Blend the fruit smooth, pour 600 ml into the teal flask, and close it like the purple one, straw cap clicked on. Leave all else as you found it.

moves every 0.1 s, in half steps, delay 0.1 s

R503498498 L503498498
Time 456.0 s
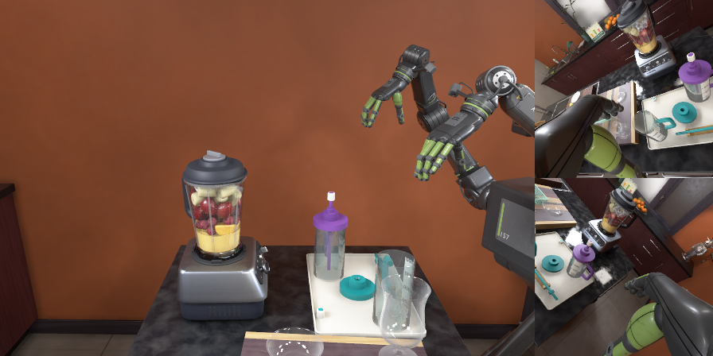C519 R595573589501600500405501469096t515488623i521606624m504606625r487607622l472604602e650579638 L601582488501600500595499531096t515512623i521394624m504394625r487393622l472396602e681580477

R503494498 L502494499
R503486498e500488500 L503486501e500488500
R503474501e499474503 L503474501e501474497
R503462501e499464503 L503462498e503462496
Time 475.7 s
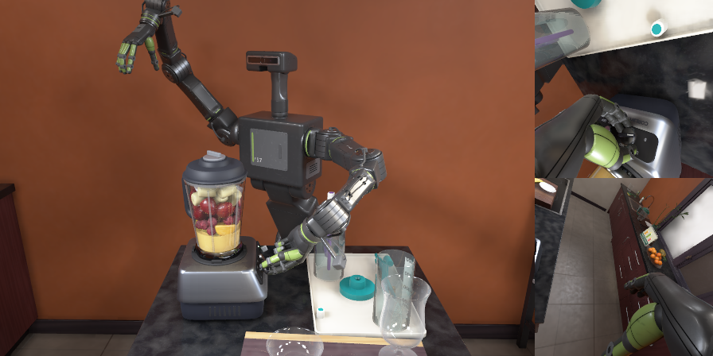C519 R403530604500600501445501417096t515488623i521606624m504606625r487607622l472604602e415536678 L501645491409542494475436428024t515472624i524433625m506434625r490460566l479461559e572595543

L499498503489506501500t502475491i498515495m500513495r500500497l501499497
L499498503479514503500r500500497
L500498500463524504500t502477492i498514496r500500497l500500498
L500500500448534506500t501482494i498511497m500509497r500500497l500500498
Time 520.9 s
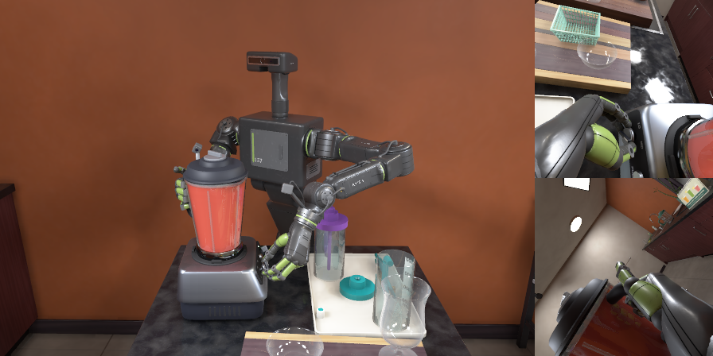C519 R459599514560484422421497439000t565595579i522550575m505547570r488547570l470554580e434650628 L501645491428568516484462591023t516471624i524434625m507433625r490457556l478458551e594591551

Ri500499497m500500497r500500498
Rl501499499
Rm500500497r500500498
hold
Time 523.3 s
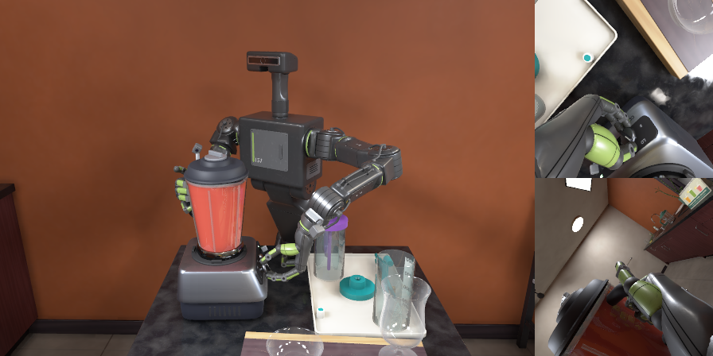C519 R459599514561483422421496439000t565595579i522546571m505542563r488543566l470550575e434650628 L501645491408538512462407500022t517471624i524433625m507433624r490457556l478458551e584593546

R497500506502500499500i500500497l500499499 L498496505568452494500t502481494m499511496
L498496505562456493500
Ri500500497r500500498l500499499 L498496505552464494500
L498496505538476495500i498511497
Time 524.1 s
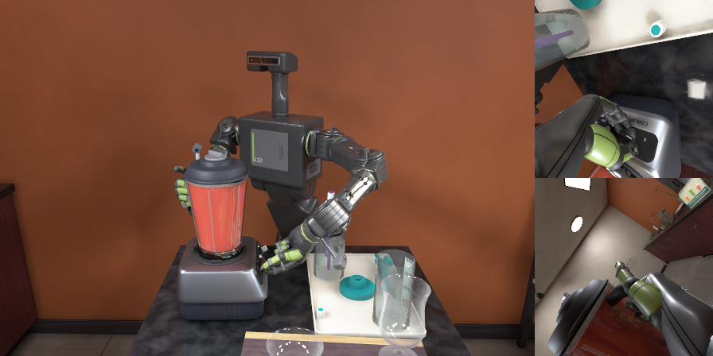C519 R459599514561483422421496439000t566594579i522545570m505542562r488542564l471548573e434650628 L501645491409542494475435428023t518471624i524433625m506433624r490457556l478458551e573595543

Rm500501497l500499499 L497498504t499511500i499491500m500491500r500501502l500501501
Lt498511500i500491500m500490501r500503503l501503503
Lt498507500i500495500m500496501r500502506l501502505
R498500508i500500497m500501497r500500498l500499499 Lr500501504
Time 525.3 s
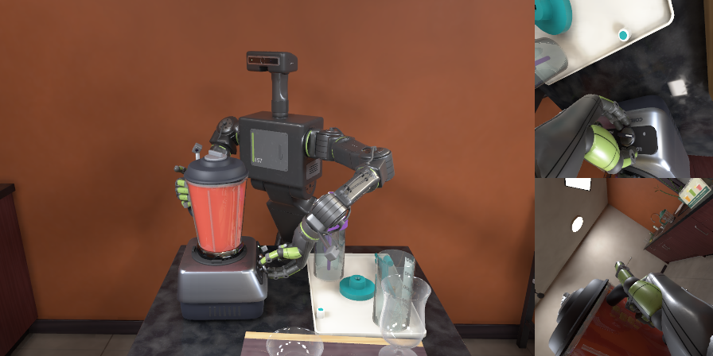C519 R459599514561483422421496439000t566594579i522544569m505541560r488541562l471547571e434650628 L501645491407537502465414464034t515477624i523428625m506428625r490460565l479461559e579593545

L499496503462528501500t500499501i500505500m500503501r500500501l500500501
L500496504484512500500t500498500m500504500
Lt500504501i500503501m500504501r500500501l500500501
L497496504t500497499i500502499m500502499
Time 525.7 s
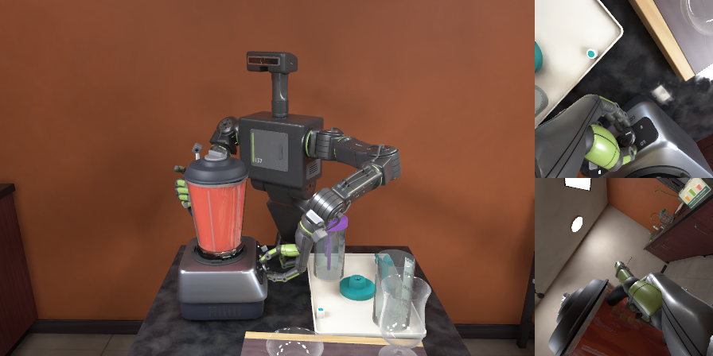C519 R459599514561483422421496439000t566594579i522543568m505541560r489541562l471547570e434650628 L501645491408537512462407500027t515474624i523432625m506432625r490460566l479461560e583593546

Lt501487497i499506498m500505498r500500497l500500498
Lt502478494i499510497m500509496l501500497
Lt502477493i499512497m500510496r500500497
Lt502477492i499513496m500512495r500500497l501499497
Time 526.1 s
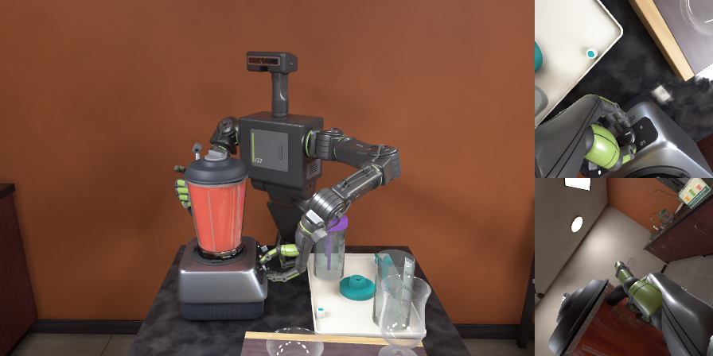C519 R459599514561483422421496439000t566594579i522543568m505541560r489541562l471547570e434650628 L501645491408537512462407499022t515471624i523433625m506434625r490460564l479461558e583593546

L498498505504496500500t502476491i498514496m500513495r500500497
L498498505516488500500t503475491i498515496r500500497l500500498
L498498505531476499500t503476491r500500497l500500498
L498498508548466496500t503478492i498512496m499511496l500500498e470502492
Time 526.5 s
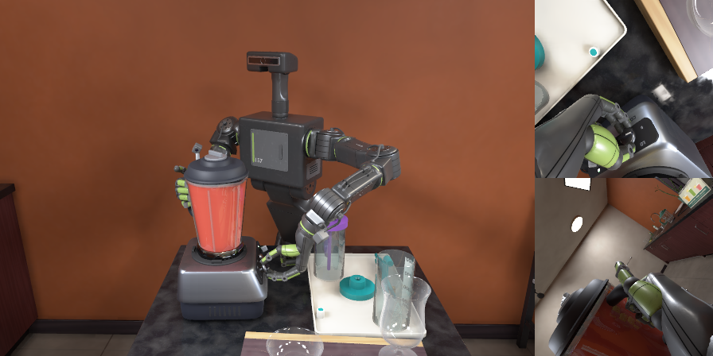C519 R459599514561483422421496439000t566594579i522543568m505541560r489541562l471547570e434650628 L501645491408537510463408493021t515470624i524434625m506435624r490460561l479460555e583593546

L498496508559460495500t503483495i498508498m499508498r500499497l500499498
L497496506563456494500t503489497i498506498m500505499
L497496506556462494500t501495499i499503499m500502499r499498499l500499499
Rr499500498 L495496507541474495500t503496499m500502499r499499501l500500501
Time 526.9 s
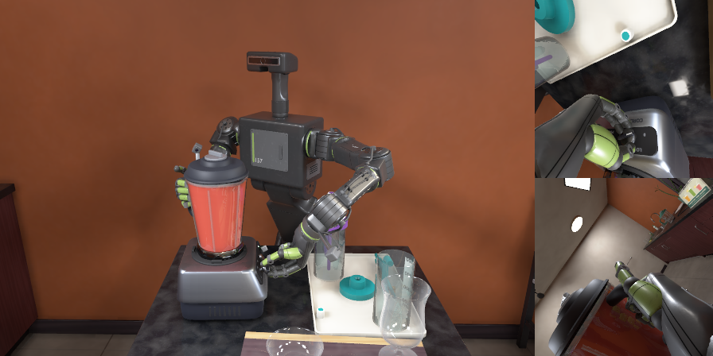C519 R459599514561483422421496439000t566594579i522543568m505541560r489541562l471547570e434650628 L501645491408538498469422446021t514470624i524435625m506435625r490459557l479460553e577594544

L495496507524484498500i500501500m500504499r500500502
Lt504495499r500500502l500500502
Rr500501498 L494496506502498499500r500500502
Lr500500502l501500502
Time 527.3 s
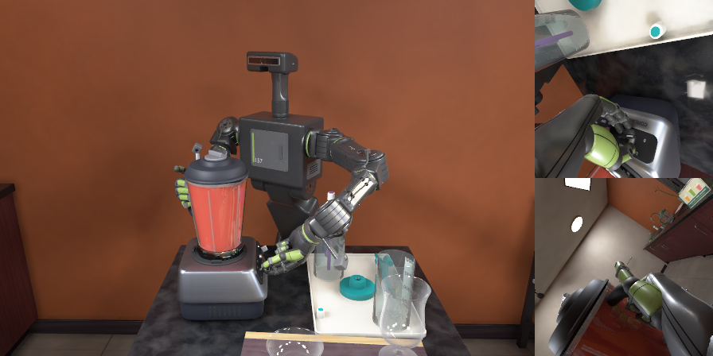C519 R459599514561483422421496439000t566594579i522543568m505541560r488540561l471547570e434650628 L502645491409541494476435428021t514471624i524435625m506434625r490459559l478460554e573595543

hold
L498496505i499502499
hold
L497498504
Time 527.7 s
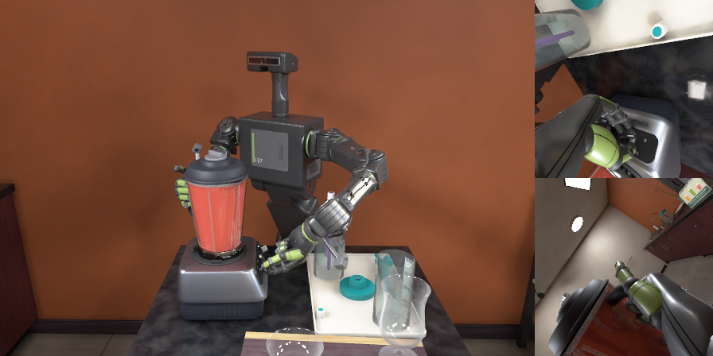C519 R459599514561483423421496439000t566594579i522543568m505541560r488540561l471547570e434650628 L502645491409542494475436427021t515471624i524435625m506435625r490459561l479460556e573595543

hold
L498496505
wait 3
Lt502496499i500502500m500502499
L497498504t500499500i500501500m500501500
L495498503t500501500i500499500m500499500
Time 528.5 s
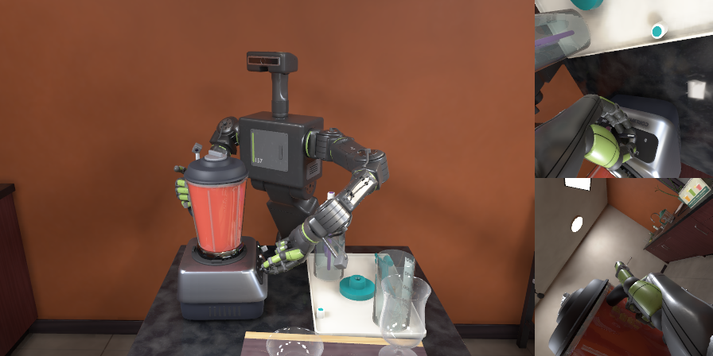C519 R459599514561483422421496439000t566594579i522543568m505541560r488540561l471547570e434650628 L502645491409542494475435428021t516471624i524435625m506435625r490459561l479460556e574595543

Lt500504500i500496500m500497500
Lt500506500i500494500m500494500
Lt500512500i500487500m500487500r500500502l500500502
Li500491500m500488500
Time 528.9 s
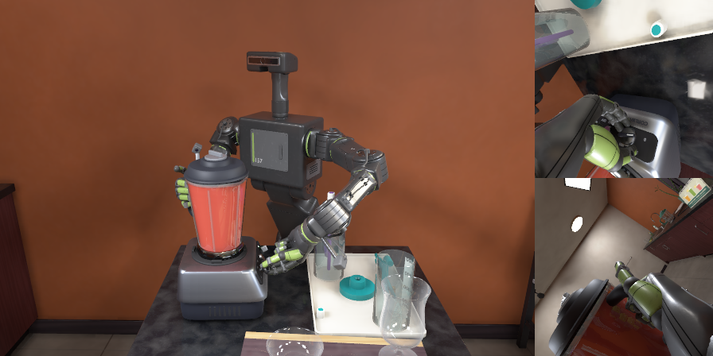C519 R459599514561483423421496439000t566594579i522543568m505541560r488540561l471547570e434650628 L501645491409542494475435428031t515476624i524430625m506430625r490459561l479460556e573595543

Li500495500m500494500r500500502
Lm500500501r500500502l500500501
Lm500502500l500501501
hold
Lt500500501r500501501l500501501
L503496505
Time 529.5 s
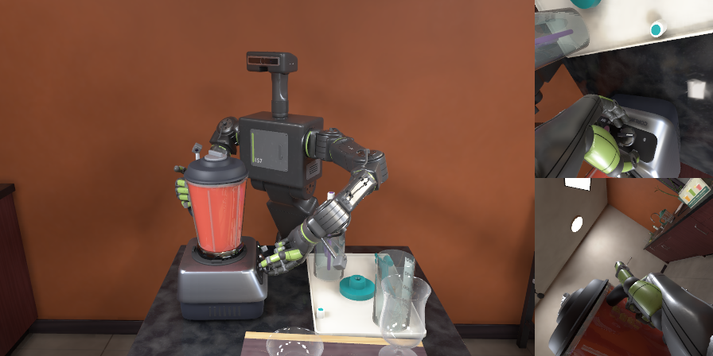C519 R459599514561483422421496439000t566594579i522543568m505541560r488540561l471547570e434650628 L501645491409542494475435428047t515485624i524422625m506422625r490459565l478461558e573595543

L509494504r500501501l501500501
L517488506498502501500
L525478516491506500500
L527468528482512501500
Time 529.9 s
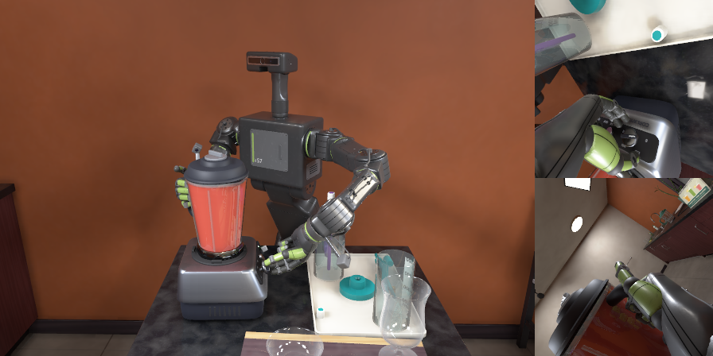C519 R459599514561483422421496439000t566594579i522543568m505541560r488540561l471547570e434650628 L504644491409541494475434429047t515484625i524422625m506422625r490460566l479461559e575595543

Rm500501497l500500499 L519458547469518501500
L508450560458526503500
L500448566452530504500
L495448569449532503500
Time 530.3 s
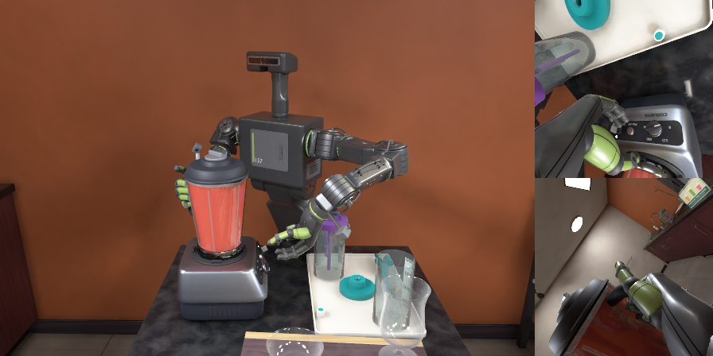C519 R459599514561483422421496439000t566594579i522543568m505541559r488540561l471547570e434650628 L507635501408539498467419452047t515484625i524422625m506422625r490460566l479461559e589590549

Rr500500498 L492448568450532505500
L495454560456530504500
L496466546467522502500
Rr500501498 L496476530479514500500
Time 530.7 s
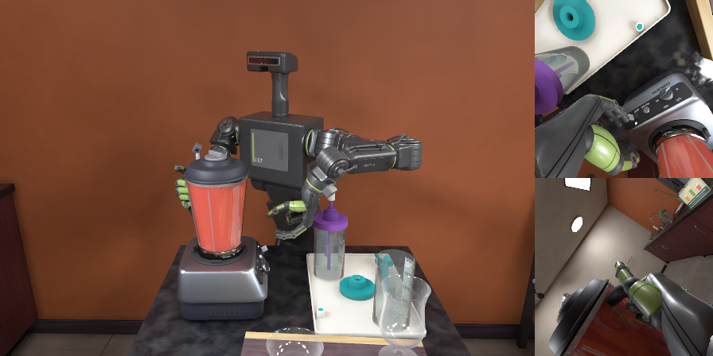C519 R459599514561483422421496439000t566594579i522543568m505541559r488540561l471547570e434650628 L506625514407537505463407492047t515484625i524422625m506422625r490460566l479461559e601589556

Ri501500497 L498488517491508500500
hold
L499498503500500500500
Ri500500497
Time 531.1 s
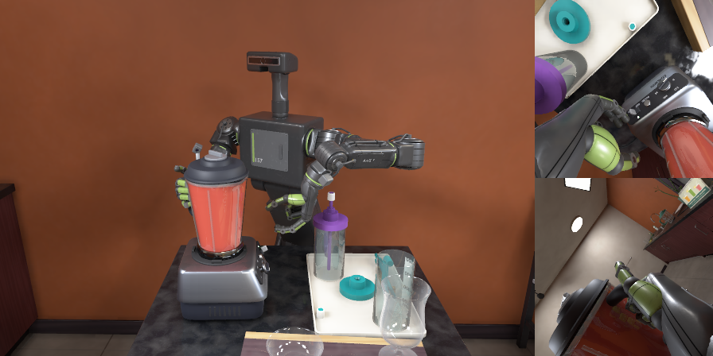C519 R459599514561483422421496439000t566594579i523543568m505541559r488540561l471547570e434650628 L506623517407537508463407499047t515484625i524422625m506422625r490460566l479461559e603589557

Li500499500
Lt519490500i501488500m500494502r500500502
Ri500500497 Lt543471492i501470496m500474502r499499521l500503506
Lt551450476i502451484m499450495r495469550l495492531
Lt532437460i501455479m498439480r493416542l487456543
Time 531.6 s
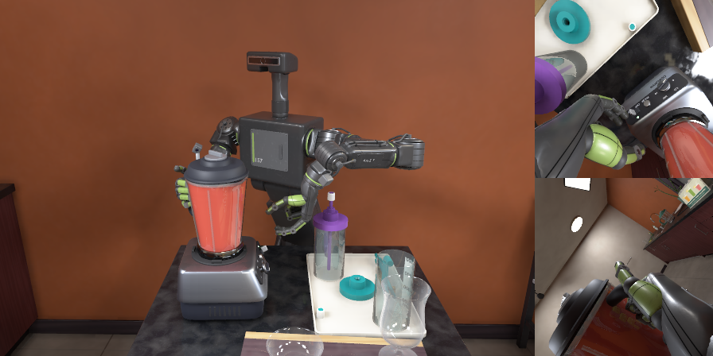C519 R459599514561483422421496439000t566594579i522542567m505541559r488540560l471547570e434650628 L506623517407537507463407499049t537474625i525408625m506413628r490461572l479462561e603589557

Rm500501497 Lt497438457i501471481m498454476r493400507l477422520
Lt485461471i501487489r497435485l484429494
Lt487484489l493464485
Lt495499502i501502503m500510508r501500500l501491493
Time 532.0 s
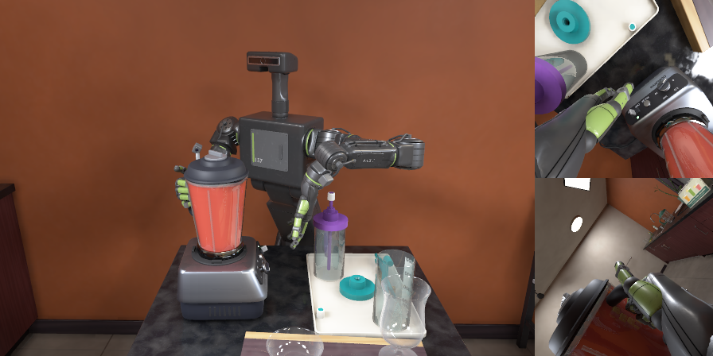C519 R459599514561483422421497439000t566594579i522542567m505540558r488540560l471547570e434650628 L506623517407537507463407499030t563400576i526362602m505350605r482364606l459391596e603589557

Rr500500498 Lt496509511i502511509m500554523r502532516l503507506
Lt488516517i502524517m500599500r505583505l509543515
Ri500500497 Lt479520515i502522514m501593451r507594462l516576492
Rr500501498l500500499 Lt480513508i500517509m502552443r505559442l516567459
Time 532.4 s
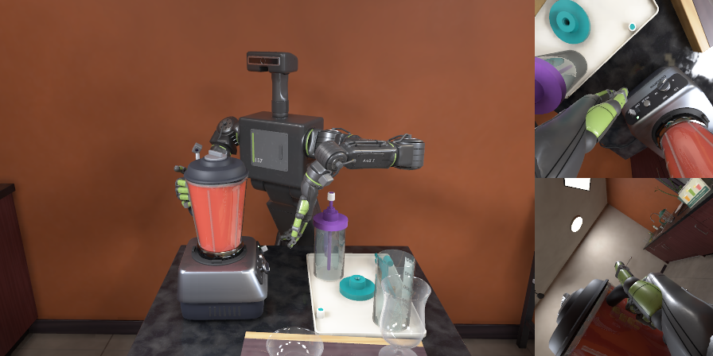C519 R459599514561483422421497439000t566594579i522542567m505540558r488539560l471547570e434650628 L506623517407537507463407499000t553406586i528373612m503409626r485403621l462397600e603589557

Lt487508503i500508504m501511465r502517457l515531452
Lt496503500i500504502r500501485l505504473
Lt499503501m500500494r500500496l501500495
Rl500500499 L497498506m500499495r500499495l500500497
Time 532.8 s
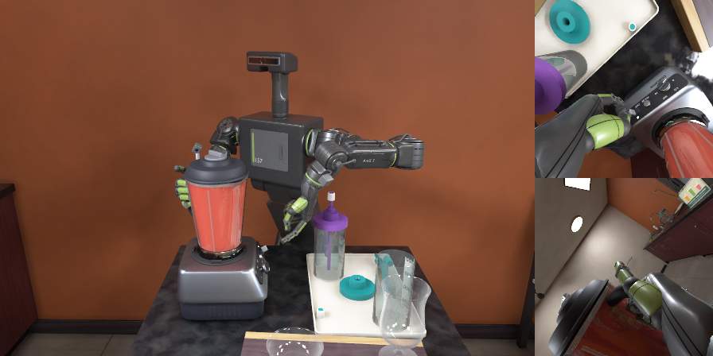C519 R459599514561483422421497439000t566594579i522542566m505540558r488539560l471547570e434650628 L506623517407537507463407499000t533420594i529389621m506461569r490463564l479463557e603589557

L492502514t500502500r500500498l500500498
L483508523r500500498e497492499
Rr500501498 L474516531r500500498l500499499
L465520536
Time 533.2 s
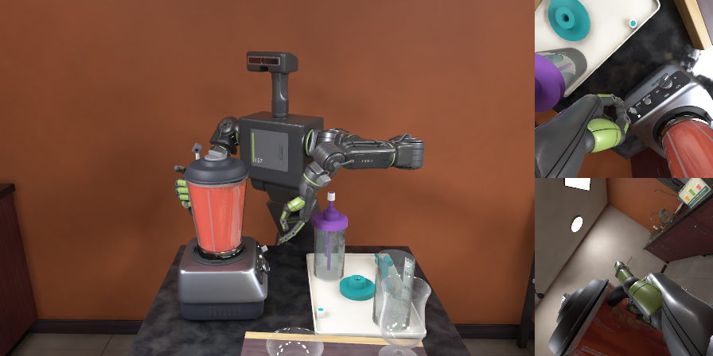C519 R459599514561483422421496439000t566594579i522542566m505540558r488539560l471546569e434650628 L504624519407537507463407499000t533422594i529390621m506460564r490463560l479463555e603588557

L464522529
L468516516
L474510507
L483504503
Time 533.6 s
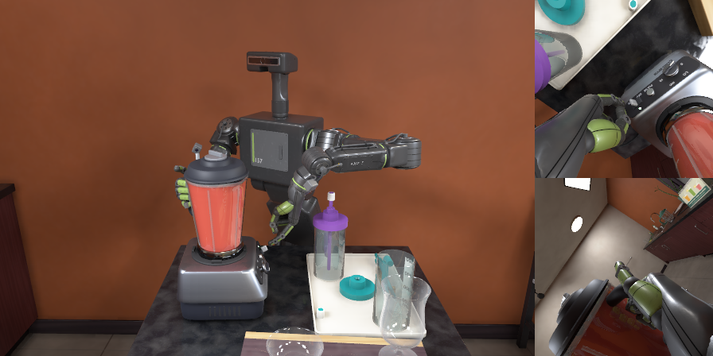C519 R459599514561483422421496439000t566594579i522542566m505540558r488539560l471546569e434650628 L497629524407537507463407500000t533422594i529390621m506460564r490463559l478462554e600588555

L491500489
L498496476
L501496469
L502496471
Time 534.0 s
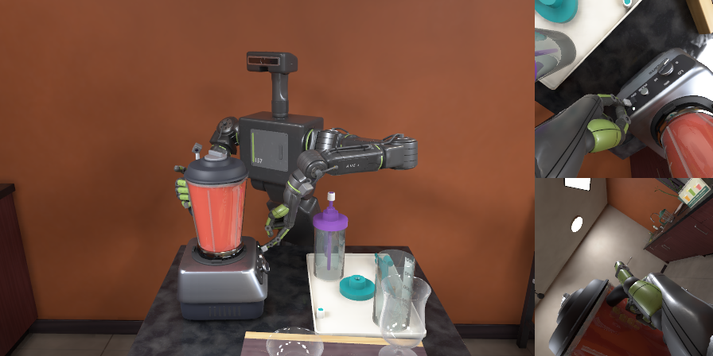C519 R459599514561483422421497439000t566594579i522542566m505540558r488539560l471546569e434650628 L495630521407537508463407499000t533422594i527390622m506460564r490463559l478462554e597588553

L502496478497498499500
Rm500501497 L500496488i509499500
L504494503
L512490514i510500499
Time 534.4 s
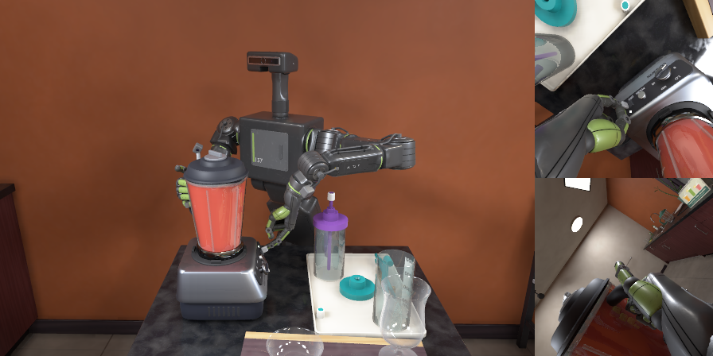C519 R459599514561483422421496439000t566594579i522541566m505540558r488539560l471546569e435650628 L495630518408537508462407497000t533422594i522390622m506460564r490463559l478462554e595588552

Ri500500497r500501498 L530478508i509499499
L544468501i507500499
Rl500500499 L543466494i501500500
Rr500501498 L532472491i497500500
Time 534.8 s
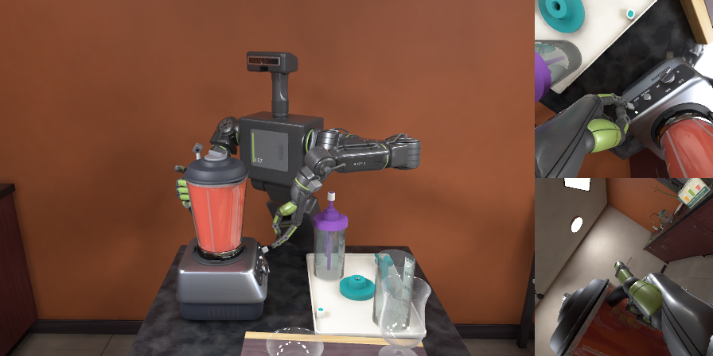C519 R459599514560483422421497439000t567594579i522541566m505540557r488539559l471546569e435650628 L501626519407537507463407498000t533422594i533390621m506460564r490463559l478462554e601588556

L516484496i496500500
hold
hold
hold
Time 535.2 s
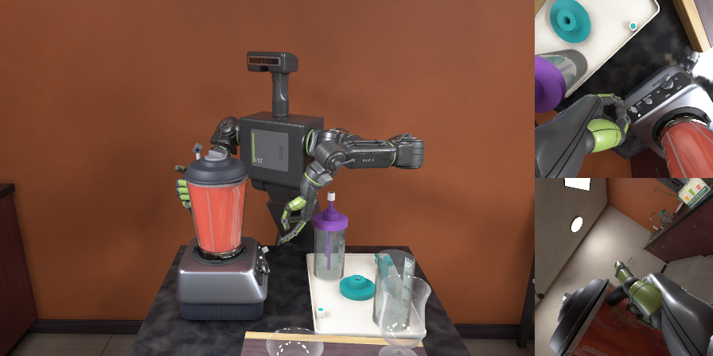C519 R459599514561483422421497439000t567594579i522541565m505540557r488539559l471546569e435650628 L506623517407537507463407499000t533422594i529390621m506460564r490463559l478462554e603589557

hold
hold
L497496506
hold
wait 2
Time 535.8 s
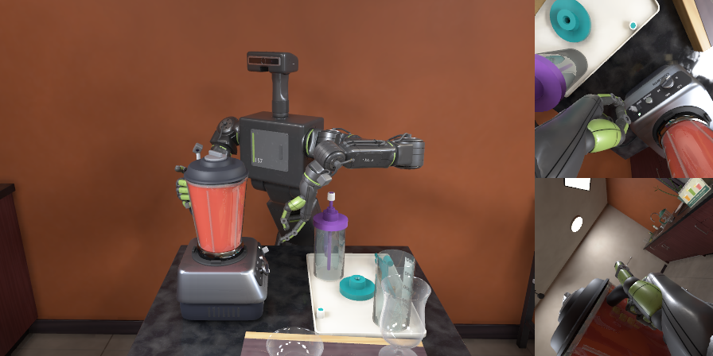C519 R460599514561483422421497439000t567594579i522541565m505540557r488539559l471546569e435650628 L505623517407537507463407499000t533422594i529390621m506460564r490463559l478462554e603588557

L491504509498502501500
L483512519498504501500
Rm500501497 L474518524500506500500
L468520525500506500500
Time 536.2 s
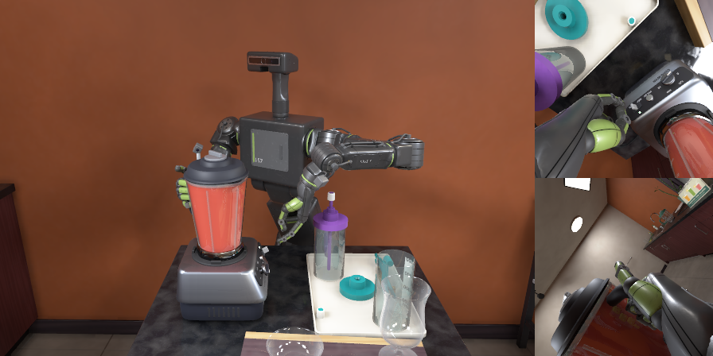C519 R460599514561483422421497439000t567594579i522541565m505540557r488539559l471546569e435650628 L503625519407537509463407500000t533422594i529390621m506460564r490463559l478462554e602589557

L467518519
Ri500501497r500501498 L469514510e480490488
L475508505e480492488
L483502503e486498492
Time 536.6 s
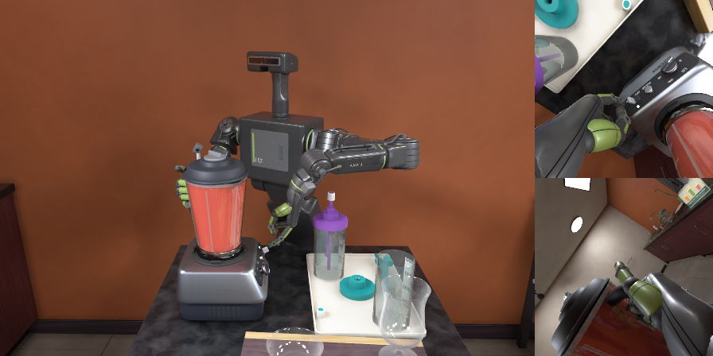C519 R459599514561483422421497439000t567594579i522541565m505540557r488539559l471546569e435650628 L496629522408537511463407501000t533422594i529390621m506460564r490463559l478462554e599588554

L493500504
Rr500501498
hold
hold
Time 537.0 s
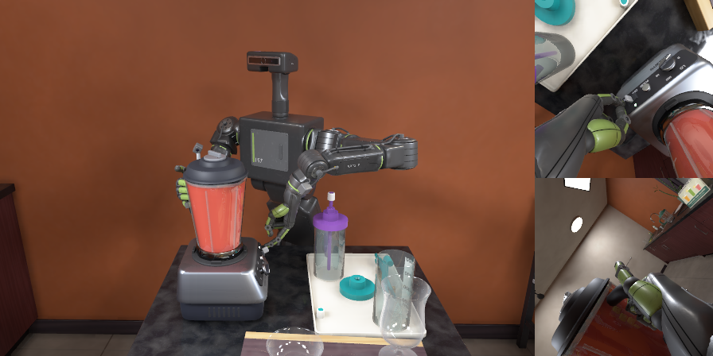C519 R459599514561483422421497439000t567594579i522541565m505540557r488539559l471546569e435650628 L495630522408537511463407501000t533422594i529390621m506460564r490463559l478462554e597588553

L498498501
L498498497
L497496495
L497496495500502500500
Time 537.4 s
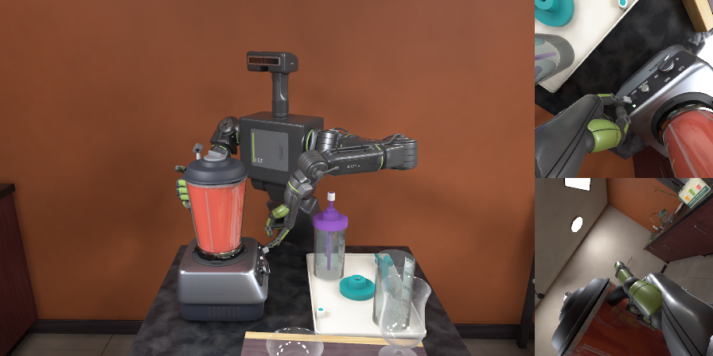C519 R460599514561483422421497439000t567594579i522541565m505540557r488539559l471546569e435650628 L495630521408537510463407501000t533422594i529390621m506460564r490463559l478462554e597588553

L499496494
L499496494i500501501
L498496492
L499496489i502500501
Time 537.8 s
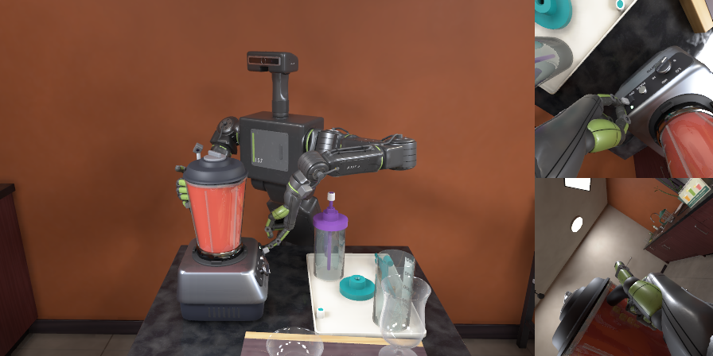C519 R460599514561483422421496439000t567594579i522541565m505540557r488539559l471546569e435650628 L495630519408537512463407501000t533422594i527390621m506460564r490463559l478462554e596588553

L498496492
L497496495i504500500
Li504502500
hold
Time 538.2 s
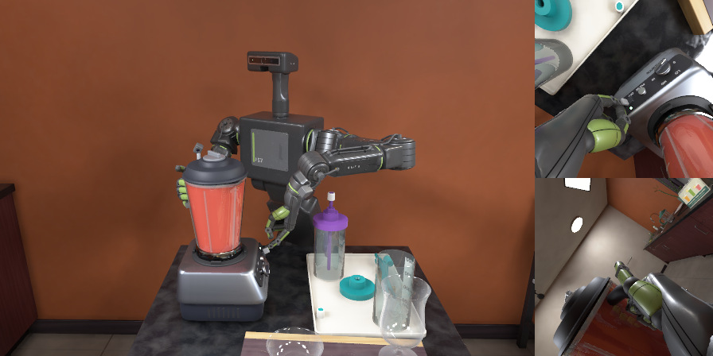C519 R460599514561483422421496439000t567594579i522541565m505540557r488539559l471546569e435650628 L495630518408537512463407500000t533422594i525390622m506460564r490463559l478462554e595588552

Li505500499
Rr500501498 Li506500500
Li506500500
Li507501500
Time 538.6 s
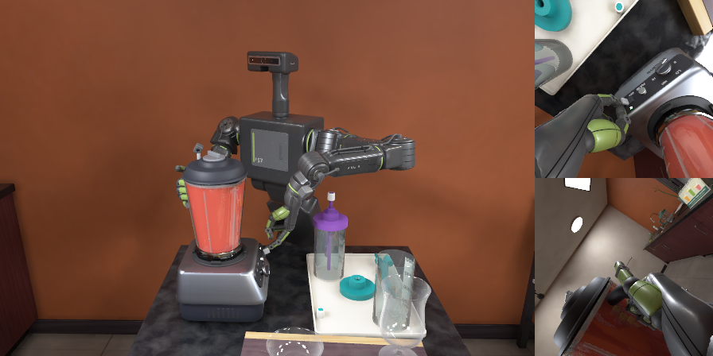C519 R460599514561483422421496439000t567594579i522541565m505540557r488539558l471546569e435650628 L495630518408537512463407500000t533422594i526390621m506460564r490463559l478462554e595588552

hold
Li506501500
hold
Li505501500
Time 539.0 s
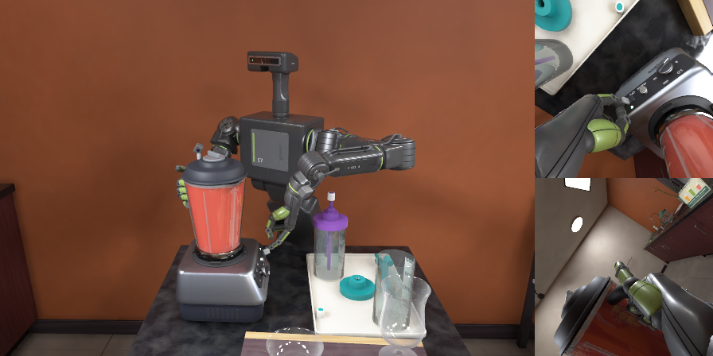C519 R460599514561483422421496439000t566594579i522541565m505540557r488539558l471546569e435650628 L495630518408537512463407500000t533422594i529390621m506460564r490463559l478462554e595588552

hold
hold
hold
Li503501501
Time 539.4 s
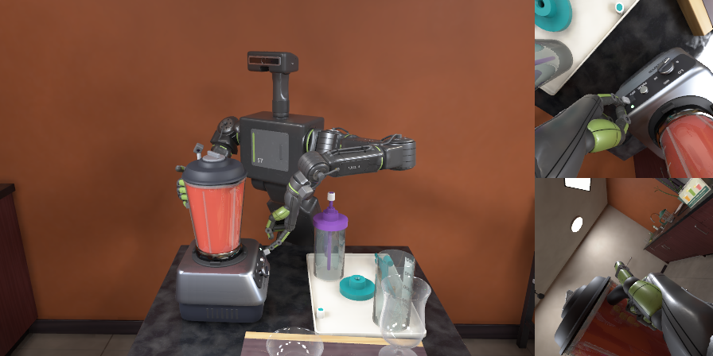C519 R460599514561483422421496439000t566594579i522541565m505540557r488539558l471546569e435650628 L495630518408537511463407500000t533422594i530390621m506460564r490463559l478462554e595588552

hold
R491504509 Li502502501
R491506509 Li502501500
R493508508 L497496502i501502500
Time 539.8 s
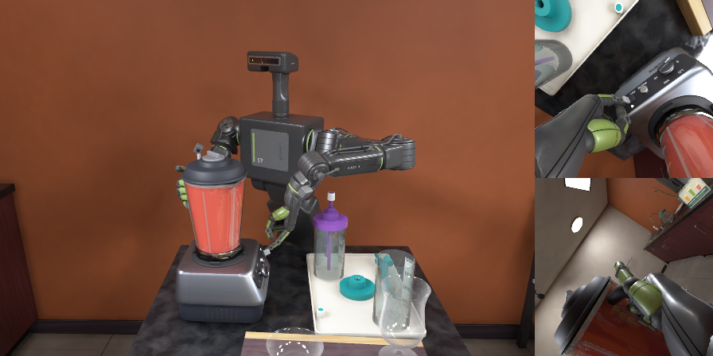C519 R460599514561483422421496439000t567594579i522541565m505540557r488539558l471546570e435650628 L495630517408537511463407500000t533422594i531390621m506460564r490463559l478462554e595588552

R493510508 L498496501i501501500
L496496489i500502501
L496496477
L495496480
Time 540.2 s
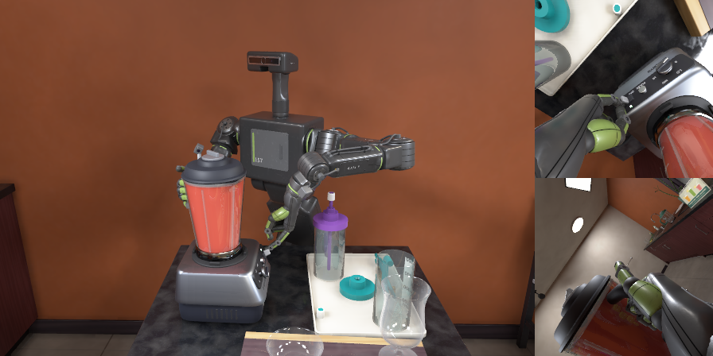C519 R460599514561482423421496439000t567594579i522541565m505540557r488539558l471546570e435650628 L495630516408537512463407500000t533422594i527390621m506460564r490463559l478462554e594588552

hold
Li505502500
hold
Li506502500
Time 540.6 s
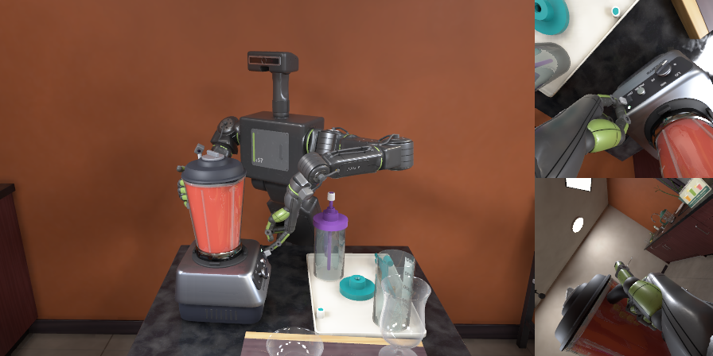C519 R460599514561482423421496439000t567594579i522541565m505540557r488539558l471546570e436650628 L495630514408537511463407499000t533422594i525390621m506460564r490463559l478462554e593588551

R490508506
Li507502501
Li507503501
Li508503501
